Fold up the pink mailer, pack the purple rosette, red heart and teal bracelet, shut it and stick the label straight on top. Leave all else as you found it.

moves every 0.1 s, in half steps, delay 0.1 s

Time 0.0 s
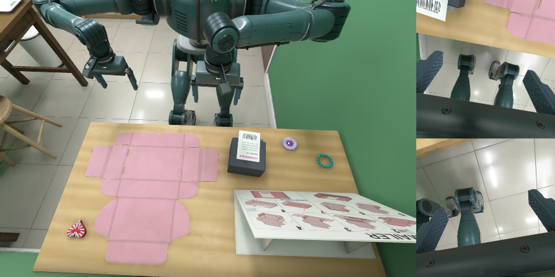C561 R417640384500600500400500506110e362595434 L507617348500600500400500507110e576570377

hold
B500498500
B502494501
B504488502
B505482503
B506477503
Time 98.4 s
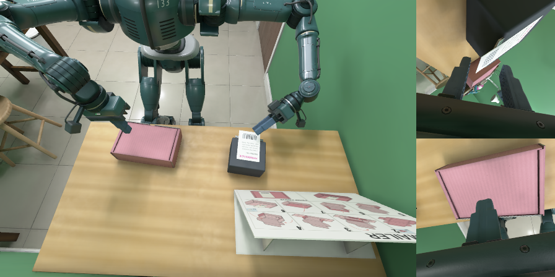C561 R441627328524597496404525514000e366570372 L543647338424549457490426434041e584595434

L491506491
L497502496500500500460
L500498498
L500494498
L500490498
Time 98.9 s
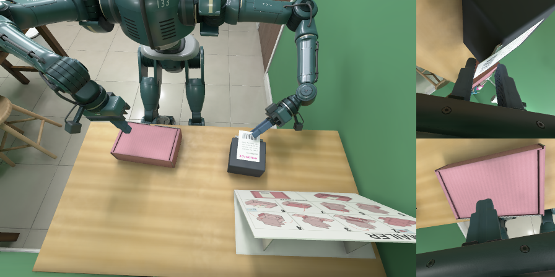C561 R441627328524597496404525514000e366570372 L541648336424549457490426434024e584596431

L499488494
L499490490
L499498492
hold
hold
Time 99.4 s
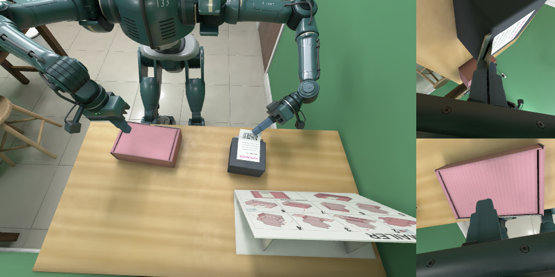C561 R441627328524597496404525514000e366570372 L541644336424548456490425435000e584596431

hold
L499494496
L499474492
L496450488
L494440485
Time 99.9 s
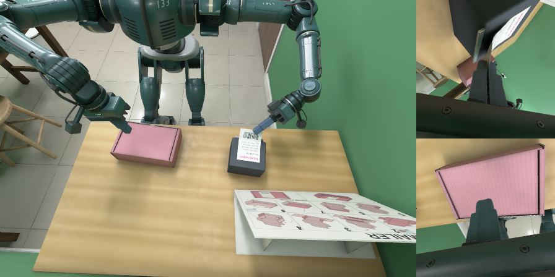C561 R441627328524597497404525514000e366570372 L541640335424549457490426434000e584596431

L489436483
L479434481
L455442481
L432456480502500500500
L410474479
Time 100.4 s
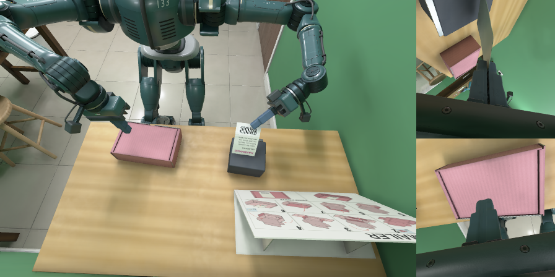C561 R441627328524597496404525514000e366570372 L533624330424549457490426434000e584595429

L391490478502498500500
Re500500500 L386498479504498499500e488496445
L386498483
L393500488
L398506497496500501500
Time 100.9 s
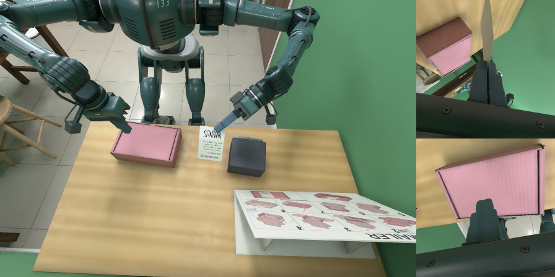C561 R441627328524597496404525514000e366570372 L503621325425551458490428432000e581595416

L402508505490500501500
L407510512488498502500
L420514520486498502500
Re500500500 L433514522482500503500e488488477
L439514523482500503500
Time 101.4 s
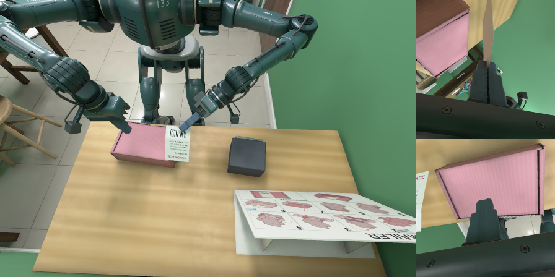C561 R441627328524597496404525514000e366570372 L479624328425545452491421439000e577595404

L443512525484500502500
Re500502500 L445514526486500502500e487542480
L447514524484500502500e485564480
L441516525480500503500
L428516531478500503500
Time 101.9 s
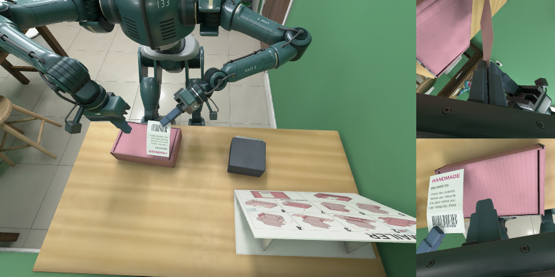C561 R441627328524597496404525514000e366570372 L463628335423535447493412453000e573602398

L420518534476500504500e452616479
L420518534474500504500e438634491
L449512524482498503500e452596503
Le481538505
L498502502
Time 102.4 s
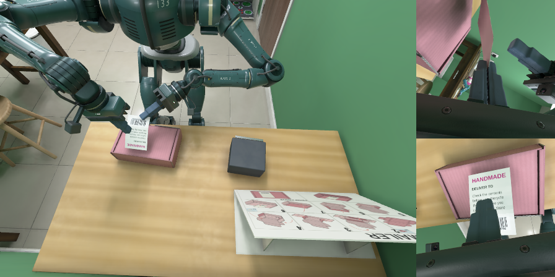C561 R441627328524597496404525514000e366570372 L445632343423522441496405469000e560630394

hold
hold
hold
hold
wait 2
R499516496 L501518504492500501500e497526521
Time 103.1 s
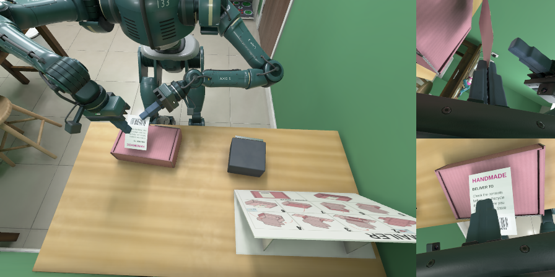C561 R441627328524597496404525514000e366570372 L445632343423522441496405469000e560630394

R499534492 L503536506484500502500e494554543
R500540490500500502500 L503544506482500503500e494558552
R499538490 L501540506482500503500
R499538492 L501536504488500502500
R499540492 L500532502492500501500
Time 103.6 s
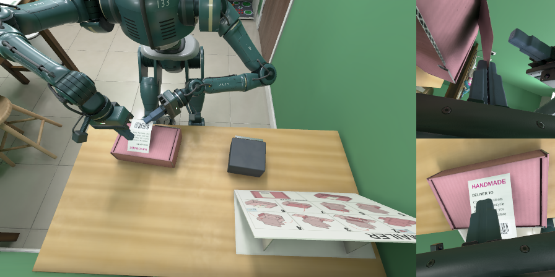C561 R441636326524597497404524514000e367573371 L446641344422513438498402483000e559641404

R500538490 L500528502
R500540490 L500524502496500501500
R499546494e503516495 L500516500
R498550498
R500548500
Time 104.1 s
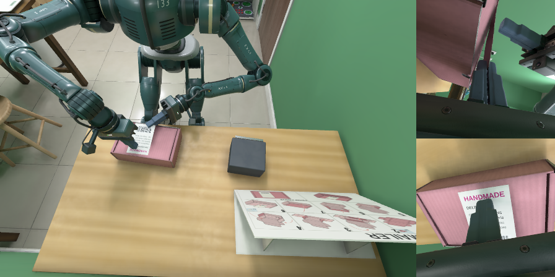C561 R441647323524597497404524514000e368579369 L446647344422510438498401487000e557647410

R500542500
R500534500
R500534500
hold
hold
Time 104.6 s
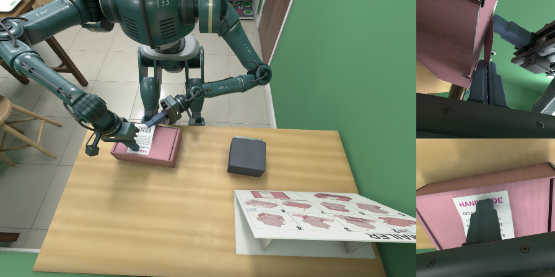C561 R441651323524597495404525514000e368581368 L446647344422510438498401487000e557647410

R500534500 L500494500502502500512
L500490500
L504492501
L511494504
L531496516
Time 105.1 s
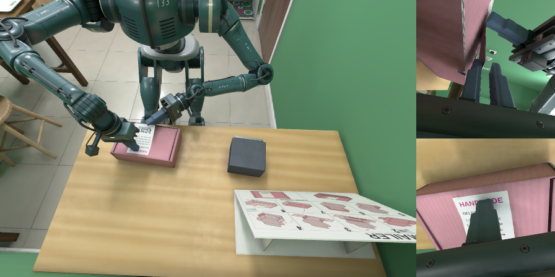C561 R441651323524597495404525514000e368582368 L447645345422510438498401486012e558646409

L552496524
L573488511
R500530502 L579478488502500500538
R500506502 L567462462510500500500
R501484508 L550446442516500500500e537410464
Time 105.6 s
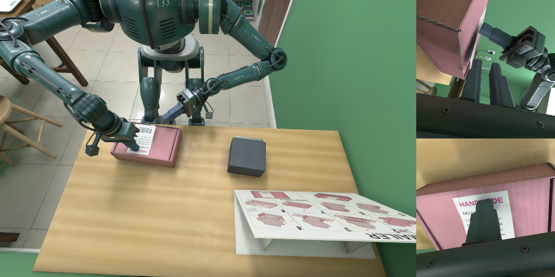C561 R441651323524597495404524514000e368582368 L463641347422512439497401484016e570635418

R504476530 L537440438518500497500e523410454
R509478549 L528442443518500497500e513414455
R507502547 L521454454516498498500e505436467
R504536528 L511476476
R501550510e503516495
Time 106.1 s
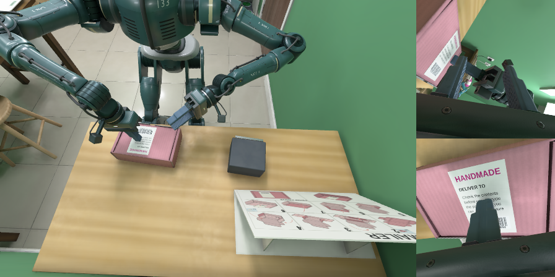C561 R442649332524597496404524514000e365578370 L472627332423522441495405470050e576613408

R500532502
R500520502
R501496504
R503480520
R509474547 L500498500
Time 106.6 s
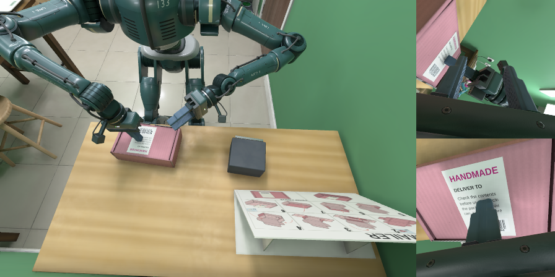C561 R442650333524597496404524514000e365578370 L472628332423523441495405470050e576612407

R508496555
R505534534e496502501
R501550510
R500532502
R500532502
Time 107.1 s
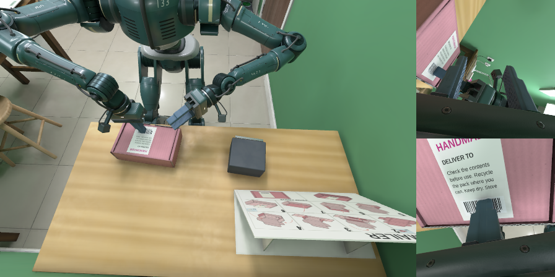C561 R443651342524597495404525514000e363577371 L471627333423522441495405470050e576612407

hold
hold
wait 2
L501502494
hold
hold
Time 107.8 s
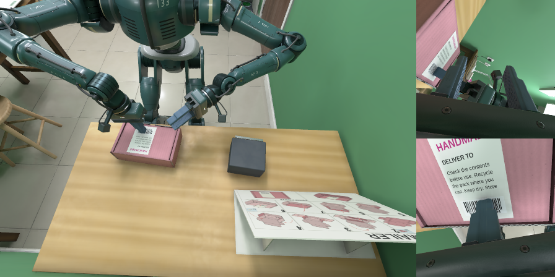C561 R443651342524597495404525514000e363577371 L472627332423522441496405470050e576612407

hold
R500496502
R499462504504500501540
R490428503502500500540
R479412507500500498540e475460524
R467408511500500498540e466458531
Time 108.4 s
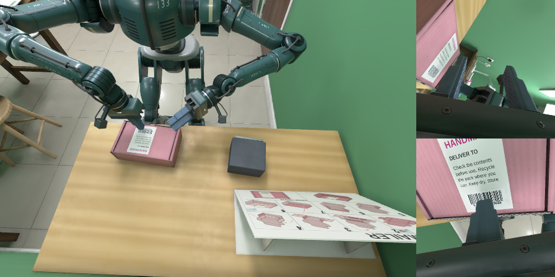C561 R442643343523597496404524514000e362574373 L472627332423522441496405470050e576612407

R460408514502500500540e461462536
R456408515502500500540e463466538
R459416512500500500540
R475450508500500500540
R490484503500498500536
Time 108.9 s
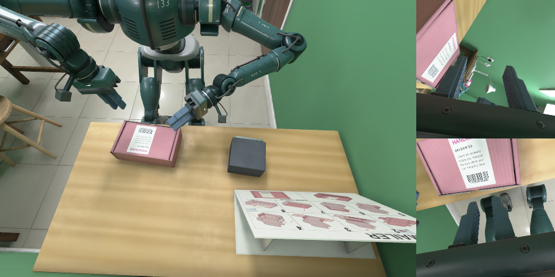C561 R432619346524597496404524514024e352564383 L472627332423522441496405470050e576612407

hold
hold
hold
hold
hold
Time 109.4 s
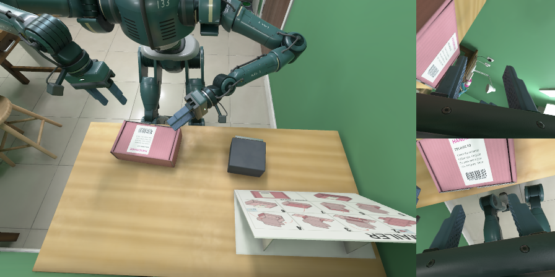C561 R430617346524597496404524513060e351563384 L472627332423522441496405470050e576612407

R502502498
hold
hold
hold
hold
hold
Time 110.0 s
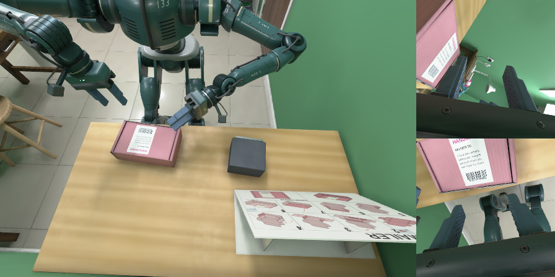C561 R431617346524597496404524513060e351563383 L472627332423522441496405470050e576612407

hold
hold
hold
hold
hold
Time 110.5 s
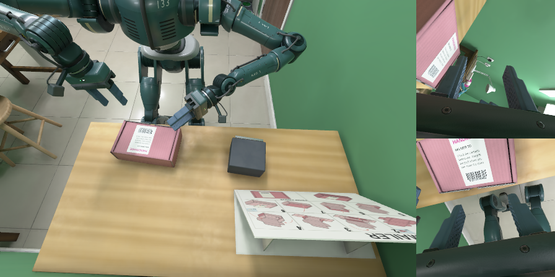C561 R431617346524597496404524513060e351563383 L472627332423522441496405470050e576612407

done
